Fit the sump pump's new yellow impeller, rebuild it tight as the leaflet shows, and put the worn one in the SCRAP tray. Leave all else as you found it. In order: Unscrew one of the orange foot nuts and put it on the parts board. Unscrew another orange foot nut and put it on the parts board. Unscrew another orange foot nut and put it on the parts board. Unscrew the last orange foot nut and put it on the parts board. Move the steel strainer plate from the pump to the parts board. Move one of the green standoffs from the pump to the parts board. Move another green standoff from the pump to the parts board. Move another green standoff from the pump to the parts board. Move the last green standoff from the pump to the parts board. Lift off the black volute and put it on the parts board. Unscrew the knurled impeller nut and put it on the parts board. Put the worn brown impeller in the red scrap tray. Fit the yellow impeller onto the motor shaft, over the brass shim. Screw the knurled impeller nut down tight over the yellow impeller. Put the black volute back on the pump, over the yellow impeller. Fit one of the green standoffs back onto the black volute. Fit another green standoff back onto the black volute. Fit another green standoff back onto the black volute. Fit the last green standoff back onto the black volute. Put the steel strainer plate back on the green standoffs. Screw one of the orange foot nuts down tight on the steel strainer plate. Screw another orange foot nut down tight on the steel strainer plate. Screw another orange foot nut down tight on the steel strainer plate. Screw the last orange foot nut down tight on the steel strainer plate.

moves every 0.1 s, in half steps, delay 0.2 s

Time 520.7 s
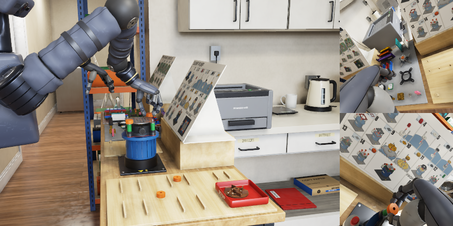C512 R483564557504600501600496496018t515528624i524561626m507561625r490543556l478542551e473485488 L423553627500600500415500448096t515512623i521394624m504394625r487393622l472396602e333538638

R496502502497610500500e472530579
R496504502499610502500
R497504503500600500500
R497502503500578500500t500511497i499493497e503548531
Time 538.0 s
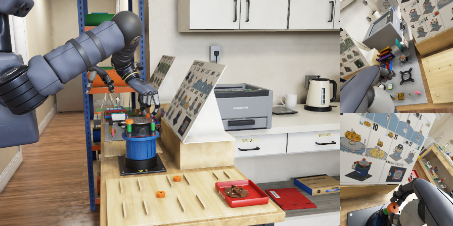C512 R483565557503600499575497434018t515530624i524564625m506563625r489543556l478542551e470492502 L423553627500600500415500448096t515512623i521394624m504394625r487393622l472396602e332537638

R503500500498572499500
R501500498497558500500
R498502499497554500500e471490528
R501502498500540500500e461466527
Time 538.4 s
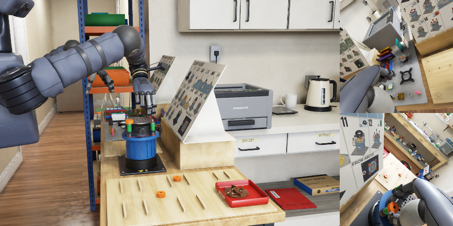C512 R483565558501600497519497402018t516530624i524564625m505562625r489543556l478542551e469501509 L423553627500600500415500448096t515512623i521394624m504394625r487393622l472396602e332538638

R502498501501518498500m501497498
hold
hold
R501500498t501511497i499493498m500496499
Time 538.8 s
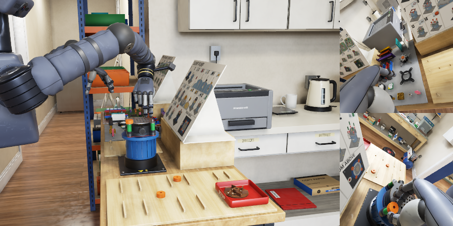C512 R483565558501600496496497400018t517530624i524564625m506562625r489543556l478542551e464497512 L423553627500600500415500448096t515512623i521394624m504394625r487393622l472396602e332537638

R501500498500498500500t500505498i500497499m500498499
R501500498500492500500t500499500i500501500m499500500
R501500498500474500500t500498500i500502500m500502500e511502491
R501500498499452502500t500498500i500503500m500503500e522510480
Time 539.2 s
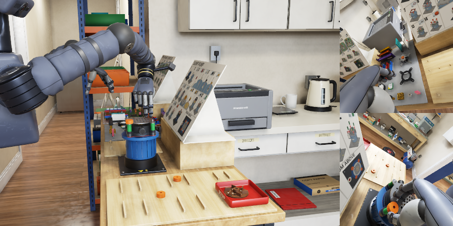C512 R483565558500600497498497400019t517529624i524564625m506563625r489543556l478542551e464496512 L423553627500600500415500448096t515512623i521394624m504394625r487393622l472396602e332537638

R501500498500424500500t500497500i500504500m500504500e523496473
R500500500501400498500t500496500i500504500m500504500
R497498500501390498500r500500501
R497498497498388499500t499499500r500498503l500500503
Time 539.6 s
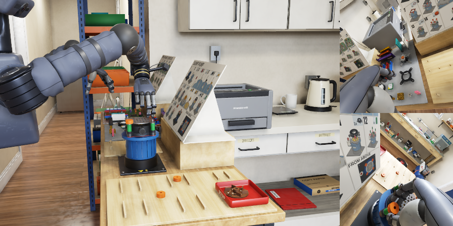C512 R483565558502600497542496409026t517526624i524568625m506566625r489543556l478542551e469494505 L423553627500600500415500448096t515512623i521394624m504394625r487393622l472396602e332537638

R500498497498388499500m500501500r500498506l501498505
R501500498500388500500t499500500r500500505l501497504
R501500498500388500500t499500500r500500503l501498504e533490405
R498500499500390500500r500500502l500499504
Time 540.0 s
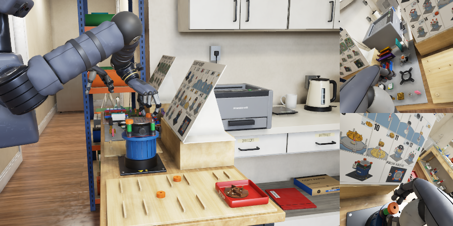C512 R483565558504600499596496473030t516524624i524570625m506569625r490541561l478540555e474489489 L423553627500600500415500448096t515512623i521394624m504394625r487393622l472396602e332537638

R498500499500390500500r500500502l500500502e535516391
R500502497500390500500r500500502l500500502
R503500497500402500500r500500502e524530407
R504500498502414501500
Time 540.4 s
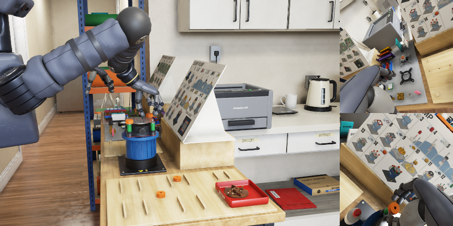C512 R482565558504600502578496563031t515524624i524570625m506569625r490541564l478539559e481492466 L423553627500600500415500448096t515512623i521394624m504394625r487393622l472396602e332537638

R503500500500422503500r500499501
R503502500500430503500
R504500501502434501500
R504500501502436501500e521570484
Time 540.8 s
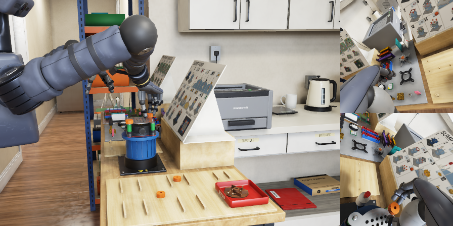C512 R482564557502600503533496594031t515524624i524570625m506569625r490540566l478539560e484498454 L423553627500600500415500448096t515512623i521394624m504394625r487393622l472396602e332537638

R503502500500432500500e527598496
R503502500500426500500e525614514
R503502500500422500500e517604533
R501502498498412499500
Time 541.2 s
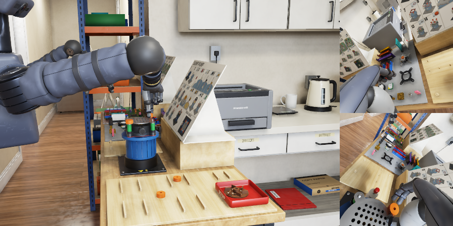C512 R483564558500600504483496598031t515524624i524570625m506569625r490540566l478539560e489517454 L423553627500600500415500448096t515512623i521394624m504394625r487393622l472396602e332537638

R499500502498400499500
R500500503500392500500
R500502503500388500500e484502612
R499500502498386499500
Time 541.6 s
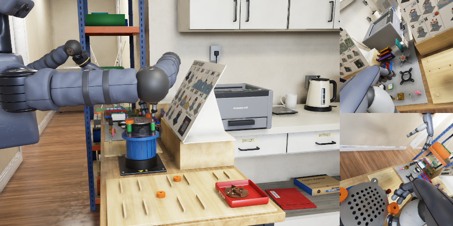C512 R483565557498600503424496564030t515524624i524570625m506569625r490540566l478539560e490529470 L423553627500600500415500448096t515512623i521394624m504394625r487393622l472396602e332538638

R499498502497386497500e462478622
R499500502497402497500e460464600
R499498502497422497500e462448573
R500498500498434496500e462430560
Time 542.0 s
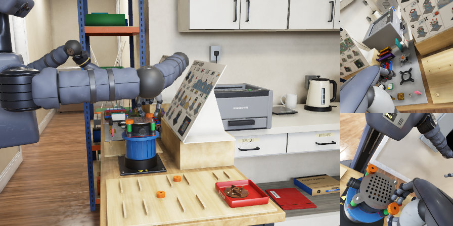C512 R483565558495600500403495478030t515524624i524570625m506569625r490540566l478539560e484525494 L423553627500600500415500448096t515512623i521394624m504394625r487393622l472396602e332538638

R500498500500436497500e454416558
R502498501500432497500e442418559
R502498501500428497500e442434553
R500498500498434499500e456458536
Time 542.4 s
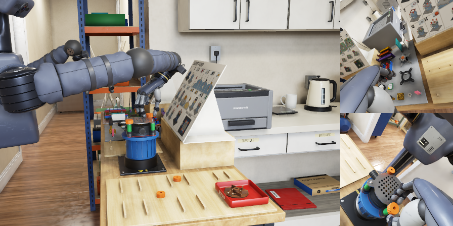C512 R483565557497600498421496438030t515524624i524570625m506569625r490540566l478539560e474508507 L423553627500600500415500448096t515512623i521394624m504394625r487393622l472396602e332537638

R501498498500460500500
R503500497500486500500
hold
hold
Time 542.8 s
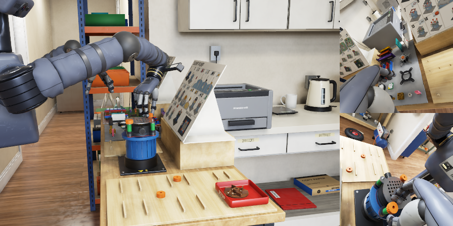C512 R483565558498600497450497413030t515524624i524570625m506569625r490540566l478539560e468503511 L423553627500600500415500448096t515512623i521394624m504394625r487393622l472396602e332537638

R499500502500502500500t500505500i500495500m500496501
hold
R499500502500504500500t500505500i500494500m500495500
R500500500500508500500t500499500i500494500m500494500
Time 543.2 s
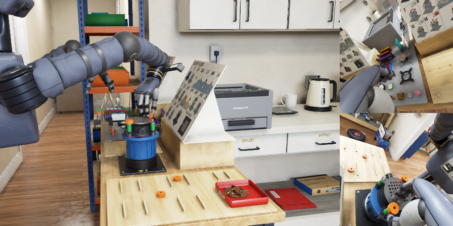C512 R483565558498600497450496414026t515526624i524567626m506567626r490540566l478539560e468503511 L423553627500600500415500448096t515512623i521394624m504394625r487393622l472396602e332537638

R500500500500526500500t500499500i500497500m500494500
R500500500500548500500t500501500m500499500
R500500500500576500500t500506499i499497499m500498498l501500499e546536455
R503502500502600501500t501511497i499494498m500496497r500500497l501500497e563542425
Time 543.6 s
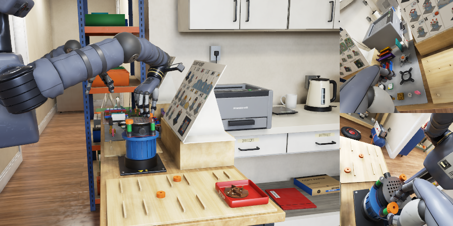C512 R483565558498600497438496422021t515527625i524563626m506562626r490540566l478539560e470505510 L423553627500600500415500448096t515512623i521394624m504394625r487393622l472396602e332537638

R504502498502610501500t501513497i498492498m500495498e565534405
R501500496500612500500t503512497r500500497l501500497e559524387
R501500496500614500500r500500497l501501497e552524376
R500500497502614501500e540520372
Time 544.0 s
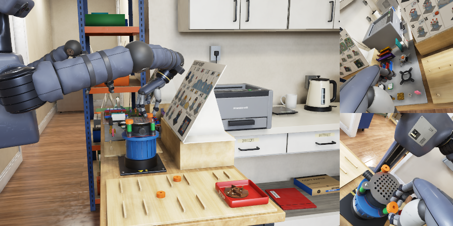C512 R483565558497600499401496485018t513529624i524563626m506561625r490540563l479539557e483512490 L423553627500600500415500448096t515512623i521394624m504394625r487393622l472396602e332537638

R500500497503612500500r500500497l500500498
R498500496501610498500t505512497r500501497l500500498
R497500497503604500500e495456410
R497500497503596500500
